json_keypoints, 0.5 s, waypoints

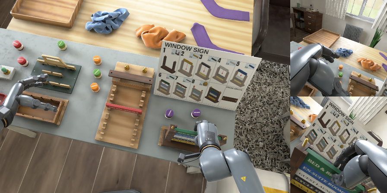R 437 -422 1048, 12 -2 -99, 95 -28 12, 17, tips 17 30 124, 25 64 125, 6 63 125, -13 42 57. L 576 80 1221, 24 -70 -67, -94 -35 3, 96, tips 17 13 122, 29 -106 123, 6 -107 125, -18 -107 121. Base. Camera 293 -209 1858, 36 -3 -93, -8 -100 0
{"right": {"points": [422.1, -419.5, 1166.7, 419.0, -416.6, 1045.4, 454.3, -427.0, 1049.9], "thumb": [16.9, 29.9, 123.6], "index": [25.0, 63.5, 124.7], "middle": [5.6, 63.5, 124.7], "ring": [-13.4, 41.8, 57.3]}, "left": {"points": [547.7, 164.5, 1301.9, 522.1, 60.1, 1223.2, 630.8, 100.3, 1219.7], "thumb": [16.8, 12.6, 122.0], "index": [29.1, -106.0, 123.5], "middle": [5.6, -106.9, 124.6], "ring": [-18.0, -107.0, 121.0]}, "base": [0.0, 0.0, 0.000]}

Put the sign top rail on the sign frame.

{"right": {"points": [454.5, -386.3, 1230.3, 439.2, -379.7, 1107.3, 499.1, -397.4, 1115.1], "thumb": [16.9, 16.9, 123.6], "index": [26.0, 76.5, 124.7], "middle": [5.6, 76.5, 124.7], "ring": [-13.2, 40.4, 66.2]}, "left": {"points": [547.1, 164.4, 1301.8, 521.4, 59.9, 1223.1, 630.2, 100.2, 1219.7]}, "base": [-0.1, 0.0, 0.000]}
